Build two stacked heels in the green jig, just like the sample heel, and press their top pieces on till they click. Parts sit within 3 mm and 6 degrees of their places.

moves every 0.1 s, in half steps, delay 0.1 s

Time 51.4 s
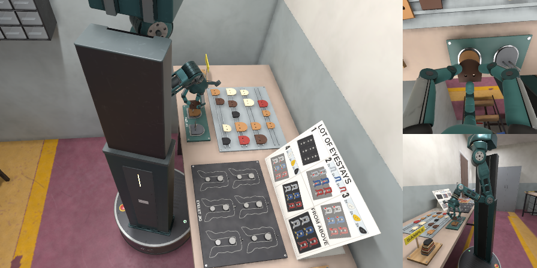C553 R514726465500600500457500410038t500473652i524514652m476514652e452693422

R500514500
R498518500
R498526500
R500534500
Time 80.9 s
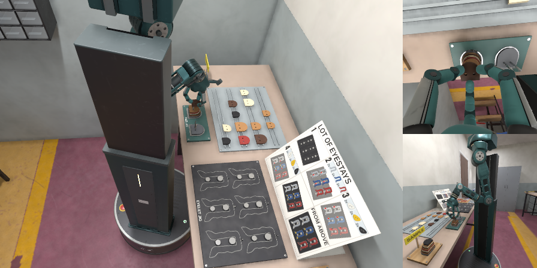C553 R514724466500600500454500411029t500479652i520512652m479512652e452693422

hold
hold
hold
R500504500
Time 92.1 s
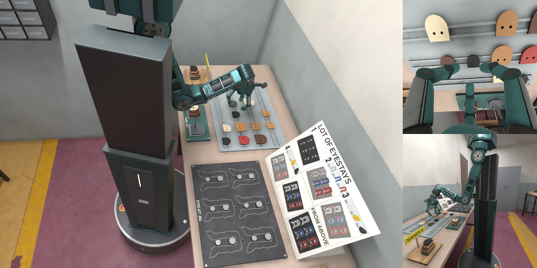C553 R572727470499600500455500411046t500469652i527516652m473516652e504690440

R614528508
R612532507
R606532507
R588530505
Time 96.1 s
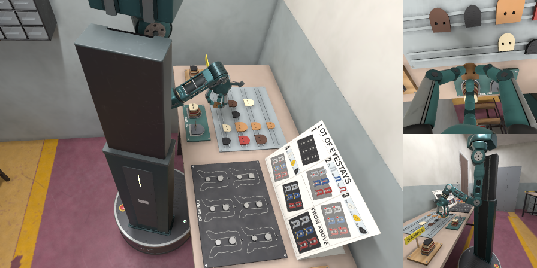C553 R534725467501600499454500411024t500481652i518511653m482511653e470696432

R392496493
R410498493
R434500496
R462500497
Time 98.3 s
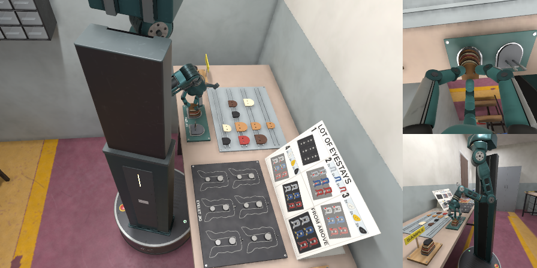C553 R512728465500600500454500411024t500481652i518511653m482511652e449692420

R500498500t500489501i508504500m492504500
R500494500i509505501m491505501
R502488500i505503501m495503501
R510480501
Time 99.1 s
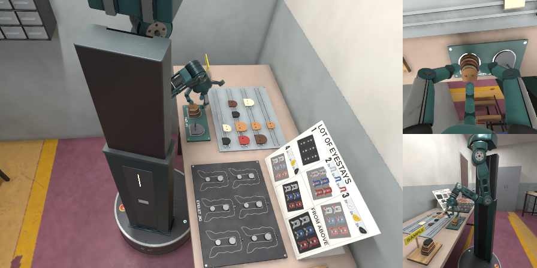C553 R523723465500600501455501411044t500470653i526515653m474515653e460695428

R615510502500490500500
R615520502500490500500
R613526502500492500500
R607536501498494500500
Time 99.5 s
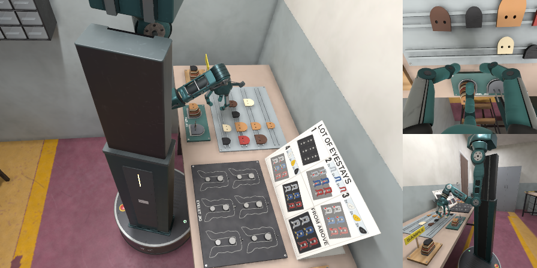C553 R546727466499600500461500408044t500470653i526515653m474515653e481696435

R600542502
R582540502500498498500
R562534501
R536524500
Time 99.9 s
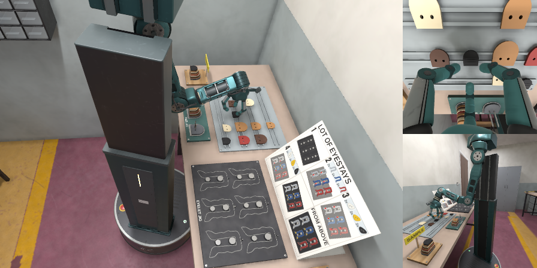C553 R564735467499600500463500407044t500470653i526515653m474515653e495693437

R518512500
R504504500
hold
hold
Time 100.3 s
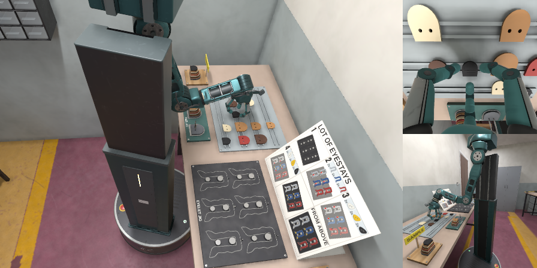C553 R566737467500600500463500407044t500470653i526515653m474515653e497693438

hold
R502510500t500503500i497498500m503499500
R502518500t500509500i492496500m507496500
R500516500t500512500i489494500m511494500
R500508500t500512500i489494500m511494500
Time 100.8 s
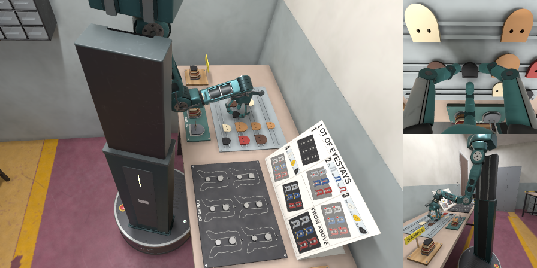C553 R566739467500600500463500407034t500475653i522513653m478513653e496693438

Rt500503499i496498498m504498498
Rt500507497i490494495m510494495
Rt500510496i486492493m514492493
hold
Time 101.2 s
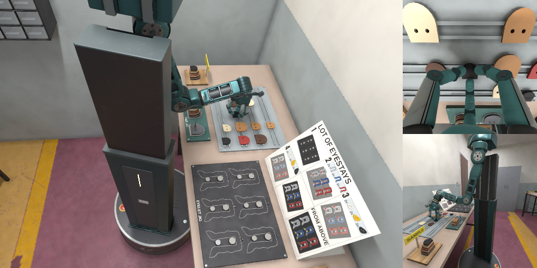C553 R566739467500600500463500407022t500483652i517510652m482510652e496693438

hold
hold
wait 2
R498500500
R496492502
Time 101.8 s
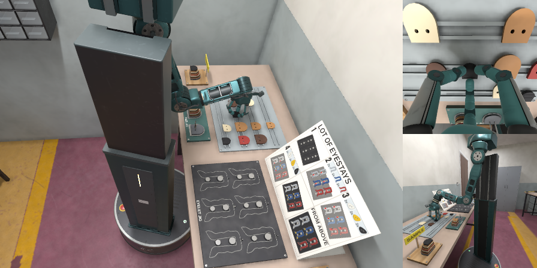C553 R566739467500600500463500407021t500483653i517510653m482510653e496693438

R484480500
R470466500
R442460499
R418458498
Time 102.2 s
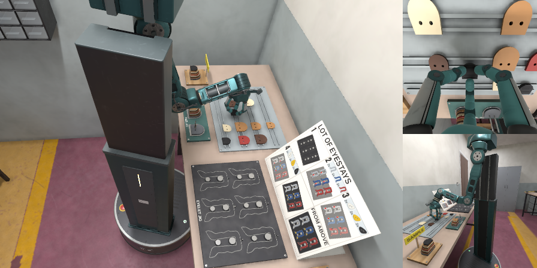C553 R560733467500600500463500407021t500483653i517510653m482510653e492694437

R398462498
R393468499
R389476499
R389480499
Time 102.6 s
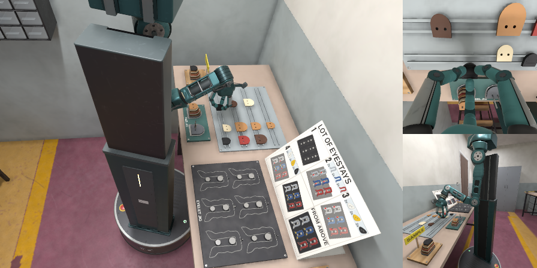C553 R539726466501600500463500407021t500483653i517510653m482510653e474696433

R391486499
R398488498
R416494498
R436496498
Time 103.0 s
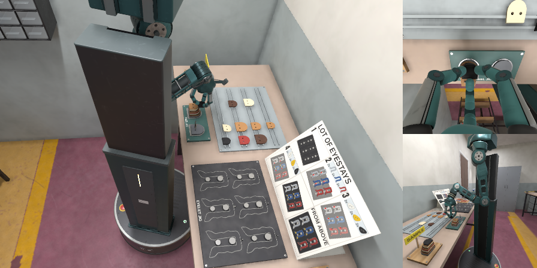C553 R518724465500600500463500407021t500483653i517510653m482510653e456694426

R462500499
R482500500
R494502501
hold
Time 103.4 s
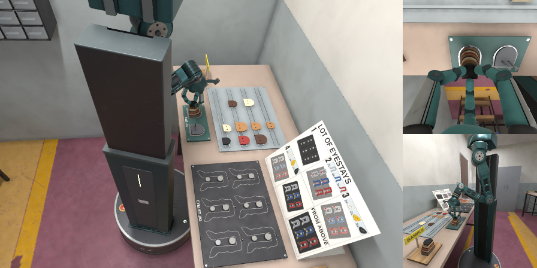C553 R512724465500600500463500407021t500483653i517510653m482510653e452693422

R500500500
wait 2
R500502500
R500506500
R500508500
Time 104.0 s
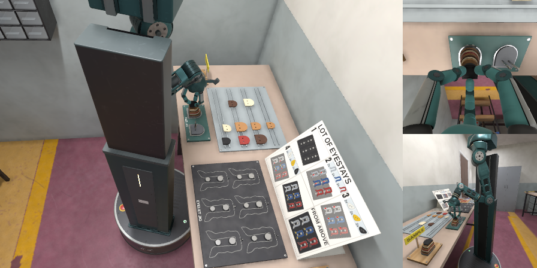C553 R512724465500600500463500407021t500483653i517510653m482510653e451693422

R500508500
R500508500
R500506500
R500504500
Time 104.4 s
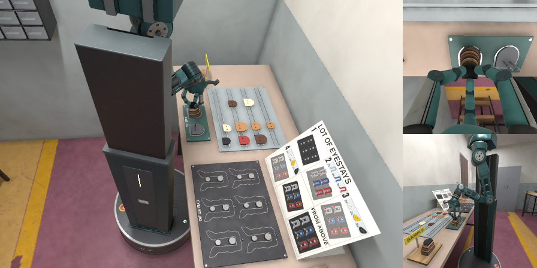C553 R512726465500600500463500407021t500483653i517510653m482510653e451692422

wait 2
R500504500
R500508500
R500512500
R500516500498500500500
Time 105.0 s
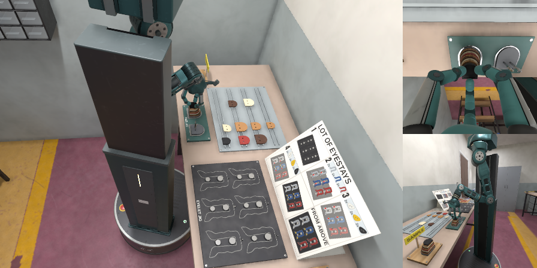C553 R512726465500600501463501407021t500483653i517510653m482510653e451692422

R500518500
R500518500
R500518500
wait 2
R500512498
R498506498
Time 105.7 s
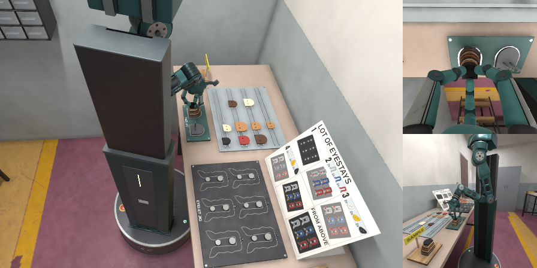C553 R512726465501600500463500407021t500483653i517510653m482510653e450692422

R498500498
R498496496
R498494496
hold
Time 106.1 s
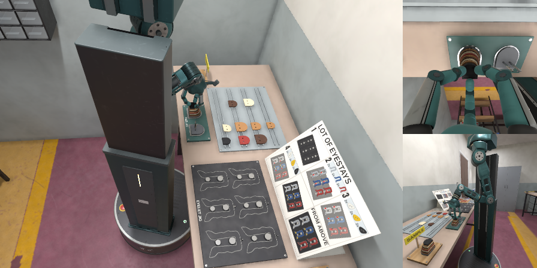C553 R512726465500600500463500407021t500483653i517510653m482510653e450692422

R500496500
hold
hold
hold
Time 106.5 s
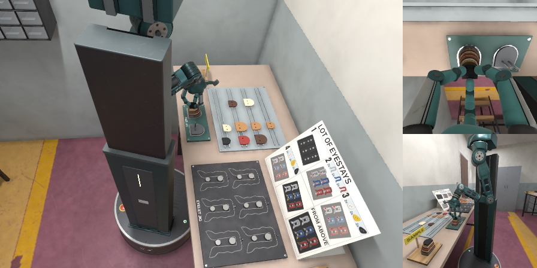C553 R512725464500600499463500407021t500483653i517510653m482510653e450692422

R500502502
R500504502
R500504502
R500504500
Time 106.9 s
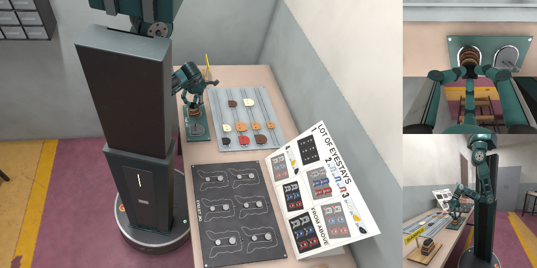C553 R512726465500600499463500407021t500483653i517510653m482510653e450692422

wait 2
R500500500t500507496i489494494m511494494
Rt500495499i501500498m500500498
R500498500t500482499i513508499m488507499
Rt500478501i518510500m483510500
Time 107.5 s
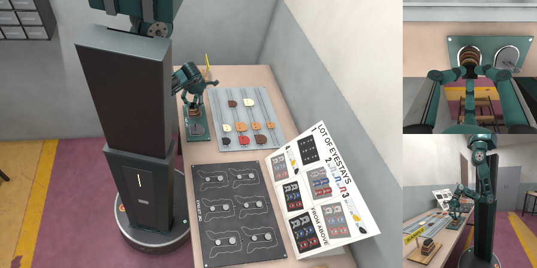C553 R512726465500600499463499407022t500481652i517510652m482510652e450692422

R500494500t500482501
R502490498t500492500
R508480497
R521472494
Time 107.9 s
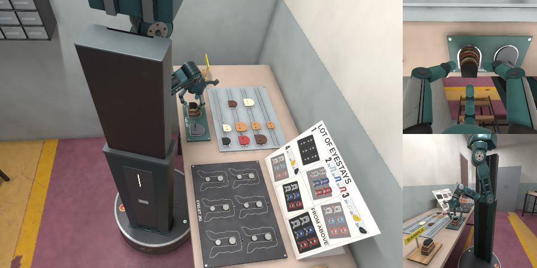C553 R513724465500600500463500407062t500460653i534520653m466520653e452693423

R548476488500502500500
R573486479500504500500
R594500471500506500500
R605510468500506500500
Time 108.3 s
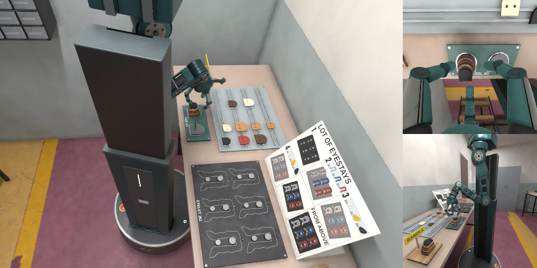C553 R523720462500600500461500408063t500460652i534520653m466520653e463696430

R607520467500506500500
R607526467498508500500
R605534468
R600538470500506498500
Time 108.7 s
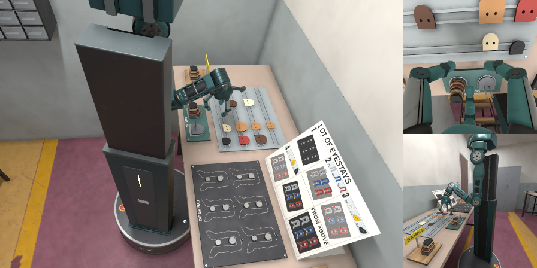C553 R546725455500600500456500410063t500460652i534520653m466520653e481696434

R596542471500504498500
R590544473
R573540477
R554532484
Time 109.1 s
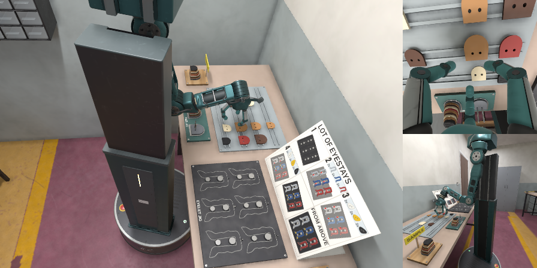C553 R565734449499600500454500411063t500460652i534520653m466520653e495694433

R531518492
R517510496
hold
hold
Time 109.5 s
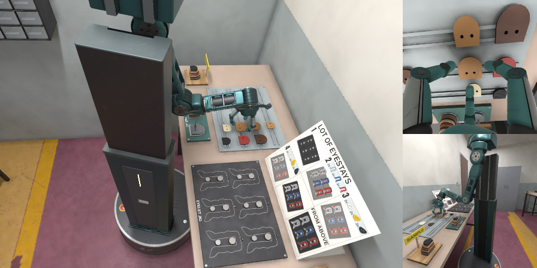C553 R571737448500600500455500411063t500460652i534520653m466520653e499693433

hold
R500510500t500505500i495497500m505497500
R498520500t500511500i490494500m510494500
R498518500t500512500i489494500m511494500
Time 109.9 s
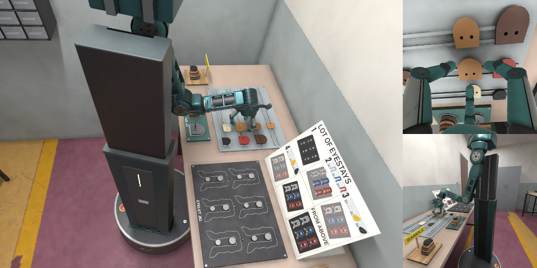C553 R571739448500600500454500411058t500463652i532519653m468519653e498693433

Rt500505500i496498499m504498499
R500502500t500504499i494496498m506496498
Rt500507498i489494496m511494496
Rt500509497i488493496m512493496
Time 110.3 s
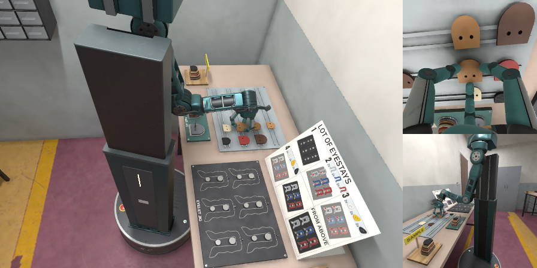C553 R571740448501600500454500411041t500472652i525515652m475515652e498693433

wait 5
R500498502
R496492502
R486480498
R468468494
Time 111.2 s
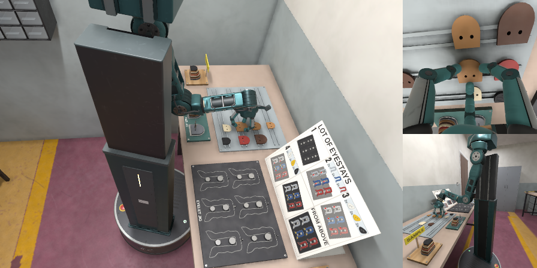C553 R571739448500600500455500411040t500472652i525514653m475515652e497693433

R443458491
R419456488
R403462486
R393468487
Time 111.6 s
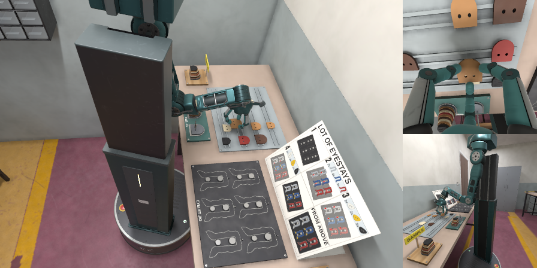C553 R558731446501600500454500411040t500472652i525514653m475515652e485695432

R391476487
R391480485
R393484485
R397488486
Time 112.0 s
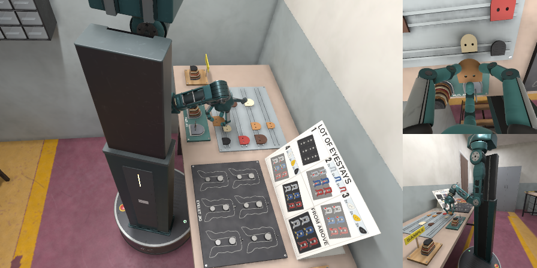C553 R536726442501600500454500411040t500472652i525514653m475515652e465696434

R415494488
R436498492
R464500496
R482500498
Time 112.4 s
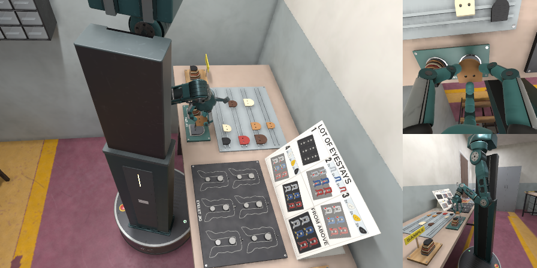C553 R520724440501600500454500411040t500472652i525514653m475515652e452693438

R494500497
hold
hold
hold
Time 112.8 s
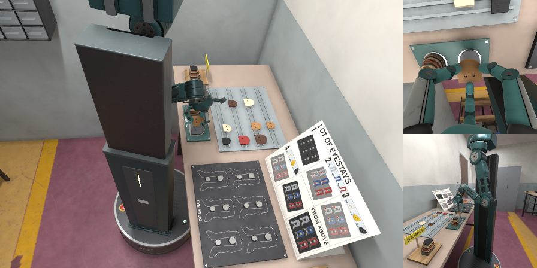C553 R518724439500600500455500411040t500472652i525514653m475515652e451693439

R498504500
R498508500500500502500
R498510500
R500512500
R500516500
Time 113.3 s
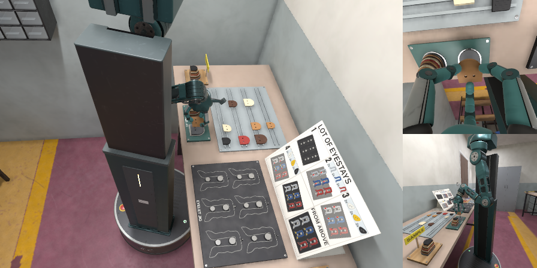C553 R518726439500600500455499411040t500472652i525514653m475515652e451693439

R500522500
R500530500
R500538500
R500540500
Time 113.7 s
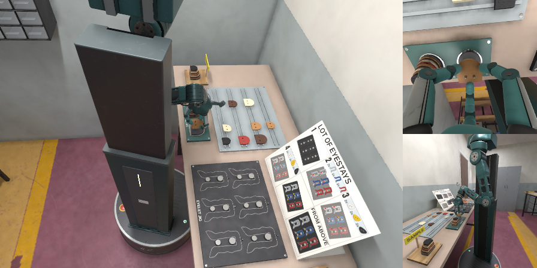C553 R518731439499600500455499411040t500472652i525514653m475515652e449692439

R500536500
R500526500
R500516500
hold
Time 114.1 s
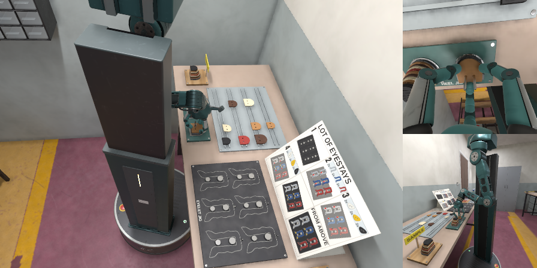C553 R518738439499600500455499411040t500472652i525514653m475515652e447692440

hold
hold
R500500500t500503498i493496497m507496497
Rt500495500i502501499m498501499
R500498500t500490501i508504500m492504500
